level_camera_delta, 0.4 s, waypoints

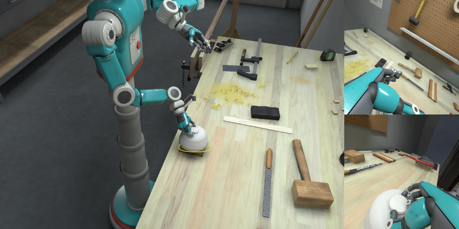R 87 813 797, 64 76 -9, -13 -1 -99, 18, tips 11 11 72, 11 49 73, 4 29 45, -6 27 40, -14 27 36. L 92 478 854, 28 37 -89, -81 -41 -42, 63, tips 10 8 81, 14 -69 82, 3 -70 83, -8 -70 80, -19 -69 68. Camera 916, 0 67 74, 100 0 0

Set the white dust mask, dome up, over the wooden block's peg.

R500501500500500500506t500495500i500504500m500500499r500500500l500500500 L500500500500500500500
